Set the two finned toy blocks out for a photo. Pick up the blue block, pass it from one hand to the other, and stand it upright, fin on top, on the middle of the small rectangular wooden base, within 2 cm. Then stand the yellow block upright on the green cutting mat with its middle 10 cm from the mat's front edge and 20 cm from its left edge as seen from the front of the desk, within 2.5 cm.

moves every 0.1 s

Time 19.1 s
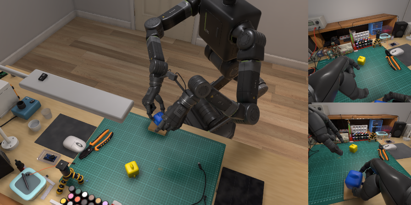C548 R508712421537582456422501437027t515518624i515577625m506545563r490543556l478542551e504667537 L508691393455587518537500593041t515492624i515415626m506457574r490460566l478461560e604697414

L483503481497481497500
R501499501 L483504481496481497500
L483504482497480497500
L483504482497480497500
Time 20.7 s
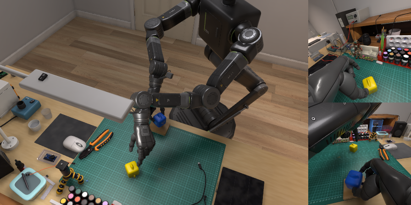C548 R507712421537582456423501437027t515518624i515577625m506545563r490543556l478542551e504667537 L484704363472592474456512589041t515492624i515415626m506457574r490460566l478461560e560681425

hold
hold
R501504502
R501509502499500500500
R501512501 L501498501
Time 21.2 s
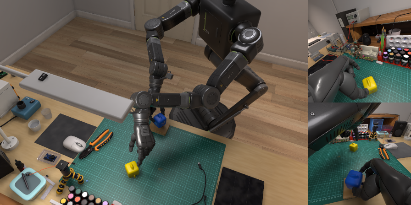C548 R508714421537582456423501437027t515518624i515577625m506545563r490543556l478542551e504669537 L484704363472592474456512589041t515492624i515415626m506457574r490460566l478461560e560681425

R501510501
R502508501
R501505502
R500502501
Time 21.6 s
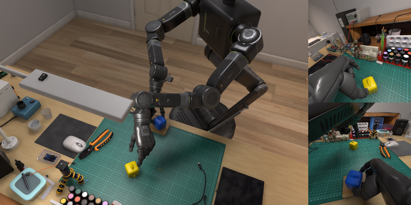C548 R508718421537581455423500437027t515518624i515577625m506545563r490543556l478542551e505671537 L484704363472592474456512589041t515492624i515415626m506457574r490460566l478461560e560681425

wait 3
Rt501509499i501491499
Rt499500500i500499500
Rt500499500i500501500
Rt500499500i500502500
Rt500498500i500502500
Rt500497500i500503500
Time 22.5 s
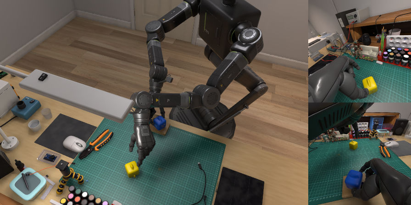C548 R508718421537582455423500437031t515516624i515579625m506545563r490543556l478542551e505671537 L484704363472592474456512589041t515492624i515415626m506457574r490460566l478461560e560681425

Rt500492500i500507500m500499504r500499504l501498502
Ri500505500m500499506l500499503
Rr500498507l501498506
Ri500501500m500500506r500500504
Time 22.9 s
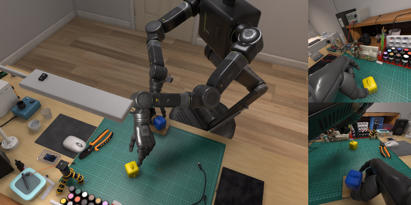C548 R508718421537582455423500437041t515508624i515585625m506544568r490541561l478540556e505671537 L484704363472592474456512589041t515492624i515415626m506457574r490460566l478461560e560681425

R500494503m500500506r500501503l500500503
R498485505r500500502l500500502
R495473508l500500502
R493464510e488480509
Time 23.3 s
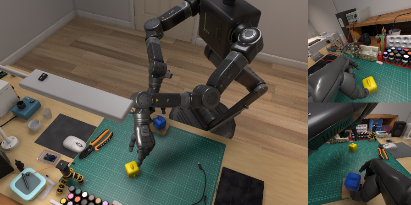C548 R506711423537582455423500437041t515508624i515585625m506544574r490541564l478539559e504669539 L484704363472592474456512589041t515492624i515415626m506457574r490460566l478461560e560681425

R489459514r500499501e486476512
R485456517e486475515
R482459519r500499501e487478517
R482464519r500500501
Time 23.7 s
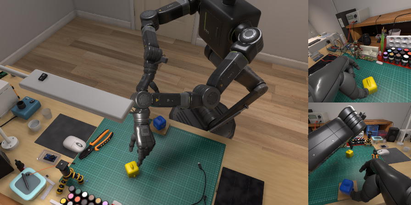C548 R500695429537582455423500437042t515508624i515585625m506544574r490540565l478539559e498659545 L484704363472592474456512589041t515492624i515415626m506457574r490460566l478461560e560681425

R485474517r500500501
R488483514
R492492509
R496497505
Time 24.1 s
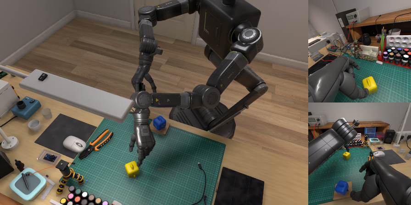C548 R495690433537582455423500437042t515508624i515585625m506544574r490540566l478540559e495656550 L484704363472592474456512589041t515492624i515415626m506457574r490460566l478461560e560681425

hold
hold
hold
L499510500
L497523498500501500500
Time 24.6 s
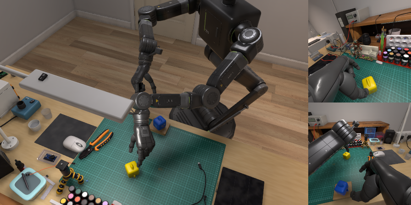C548 R495690433537582455423500437042t515508624i515585625m506544574r490540566l478540559e495656550 L484706363472592474456512589041t515492624i515415626m506457574r490460566l478461560e560682425

L497535498500502500500
L498537497
L499532499
L500523500
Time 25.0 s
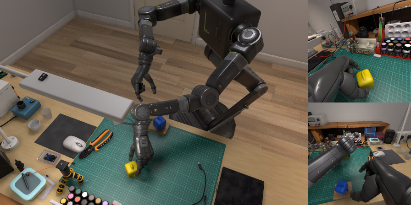C548 R495690433537582455423500437042t515508624i515585625m506544574r490540566l478540559e495656550 L483721362471592474458512590041t515492624i515415626m506457574r490460566l478461560e559684428

L500511502
hold
L501498501
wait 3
Lt500497500i500502500
Lt500495500i500504500
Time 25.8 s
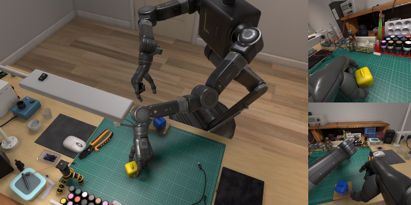C548 R495690433537582455423500437042t515508624i515585625m506544574r490540566l478540559e495656550 L483723362471592474458512590040t515491624i515415626m506457574r490460566l478461560e559685428

hold
Lt500496500i500504500
Lt500497500i500504500
Lt500497500i500505500
Lt500497500i500505500
Lt500496500i500506500
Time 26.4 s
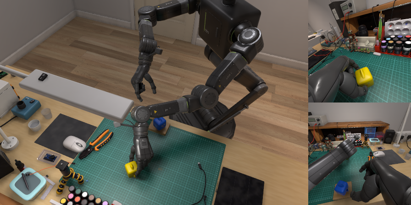C548 R495690433537582455423500437042t515508624i515585625m506544574r490540566l478540559e495656550 L483723362471592474458512590030t515485624i515423626m506457574r490460566l478461560e559685428

Lt501500500i500502500
Lt501494499i501507499m500500499r500500499l501500499
Lt501487498i502514497m500500497r500500497l501500497
Lt501482497i502517496
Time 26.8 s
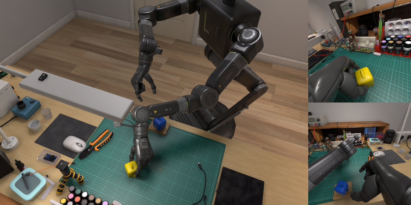C548 R495690433537582455423500437042t515508624i515585625m506544574r490540566l478540559e495656550 L483723362471592474458512590028t515484624i515425625m506457572r490460564l479461558e559685428

Lm500500497r500500497
Lt501481497i502517497m500500497r500500497l501499497
Lm500500497
Lm500500497r500500497
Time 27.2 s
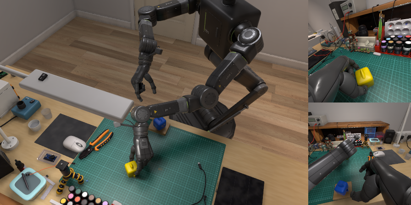C548 R495690433537582455423500437042t515508624i515585625m506544574r490540566l478540559e495656550 L483723362471592474458512590028t515484624i516425625m506457568r490460561l479460555e559685428

Lm500500497r500500497l500500498
hold
L501493502m500500497r500499497l500500498
L501484502
L508475505500502500500e510501490
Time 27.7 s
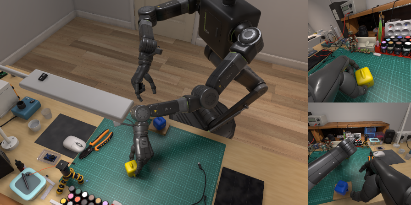C548 R495690433537582455423500437042t515508624i515585625m506544574r490540566l478540559e495656550 L483721362471592474458512590028t515483624i516425625m506457565r490460558l479460552e559685428

L520471511500504500500m500499498r499499499l500499499
L533475518500506500500
L541481523501508500500
L545487526500511500500t502482497m500499500r500498499l500499499
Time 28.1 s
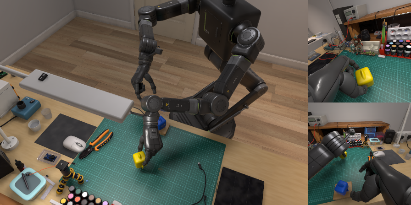C548 R495690433537582455423500437042t515508624i515585625m506544574r490540566l478540559e495656550 L493711368469592477464512593028t515483624i516425625m506456563r490459557l478459552e573693422

L547492527500512500500
L547496527500512500500e556517488
L547498526501512499500
L547501526501512499500
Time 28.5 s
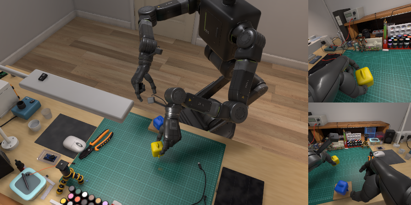C548 R495690433537581455423500437042t515508624i515585625m506544574r490540566l478540559e495656550 L512709378465592482480512597028t515483624i516425625m506455563r490457556l478458551e596700418

L546504526500512500500
L544507525500510500500
L540510523500508499500e552499501
L531512518501506499500e542497502
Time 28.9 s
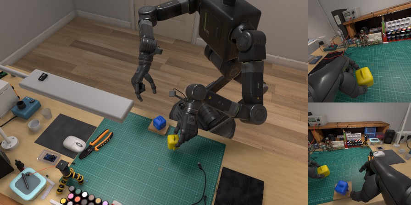C548 R495690433537581455423500437042t515508624i515585625m506544574r490540566l478540559e495656550 L528712388463592487494512599027t515483624i516426625m506455563r490457556l478458551e617702418

L521514512
L511511507501502500500
L504505503
hold
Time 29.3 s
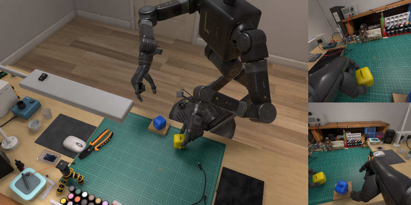C548 R495690433537582455423500437042t515508624i515585625m506544574r490540566l478540559e495656550 L534716391463592489498511599027t515482624i516426625m506455563r490457556l478458551e626702419

hold
hold
L501504501499500500500
L501510501
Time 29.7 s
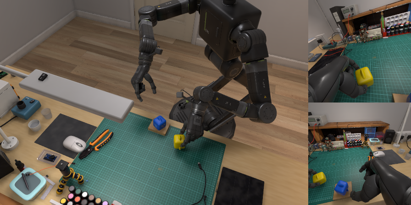C548 R495690433537582455423500437042t515508624i515585625m506544574r490540566l478540559e495656550 L534717391463592489498511599027t515482624i516426625m506455563r490457556l478458551e626702419

L501512502499500500500
L500510501
L500508501
L500505501
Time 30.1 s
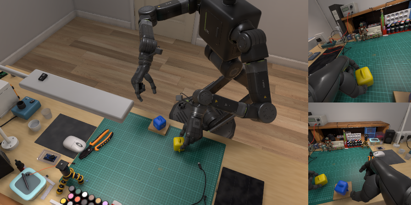C548 R495690433537582455423500437042t515508624i515585625m506544574r490540566l478540559e495656550 L534722391463592488498512599026t515482624i516426625m506455563r490457556l478458551e627704421

hold
hold
L501500501t502487498i500512498
Lt501496499i500504499
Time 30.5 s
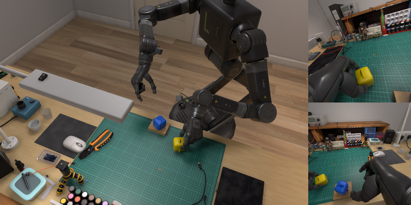C548 R495690433537582455423500437042t515508624i515585625m506544574r490540566l478540559e495656550 L534722391463592488498512599027t516482624i515425626m506455563r490457556l478458551e628704421

Lt499500500i501500500
Lt499501500i501500500
Lt499502500i501500500
Lt500502500i500499500
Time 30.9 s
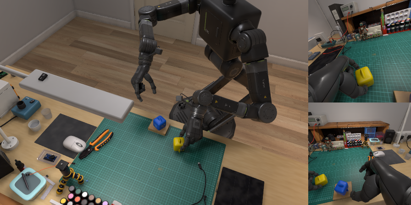C548 R495690433537582455423500437042t515508624i515585625m506544574r490540566l478540559e495656550 L534723391463592488498512599031t516485624i516422626m506455563r490457556l478458551e628704421

Lt500505500i500495500m500501502r500501501l500501501
Lt499509500i499491500m500501505r500501502
Lt499506500m500502507r500502506l501502505
L500498501i499496500m500501507r500501504l501501504
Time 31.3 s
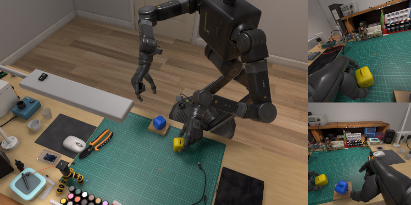C548 R495690433537582455423500437042t515508624i515585625m506544574r490540566l478540559e495656550 L534723391463592488498512599041t515492624i516414626m506457569r490459560l478460554e628704421

L500496501i499500500m500500506r500503504
L502487502r500502503l500501505
L505476502r500501503
L508463501m500500501r500500502e498488487
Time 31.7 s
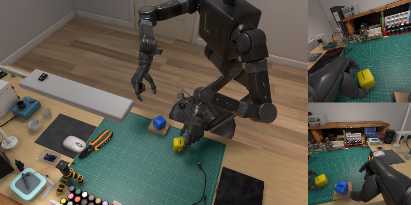C548 R495690433537581455423500437042t515508624i515585625m506544574r490540566l478540559e495656550 L535717392463592488498512599041t515492624i515415626m506456573r490461564l478461559e627703420

L509455498m500500501r500500502e497484484
L511451490r500499501e497481482
L512451483r500499501e498480483
L512456478r500499501e500480484
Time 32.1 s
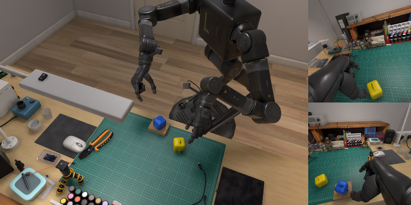C548 R495690433537581455423500437042t515508624i515585625m506544574r490540566l478540559e495656550 L540698387463592488498512599041t515492624i515415626m506456574r490460565l478461560e626696414

L510462477
L509476480
L507486484
L504495492
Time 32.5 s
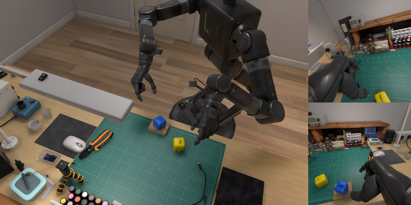C548 R495690433537582455423500437042t515508624i515585625m506544574r490540566l478540559e495656550 L543690379463592488498512599041t515492624i515415626m506456574r490460566l478461560e627691410

hold
hold
L500498501
hold
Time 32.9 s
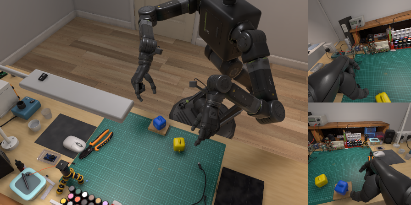C548 R495690433537581455423500437042t515508624i515585625m506544574r490540566l478540559e495656550 L543690378463592488498512599041t515492624i515415626m506456574r490460566l478461560e627690410

hold
hold
hold
hold
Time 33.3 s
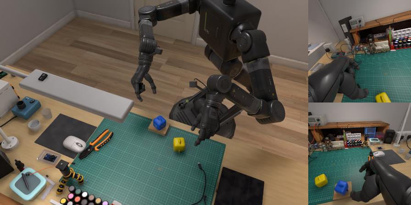C548 R495690433537582455423500437042t515508624i515585625m506544574r490540566l478540559e495656550 L543690378463592488498512599041t515492624i515415626m506456574r490460566l478461560e627690410

done
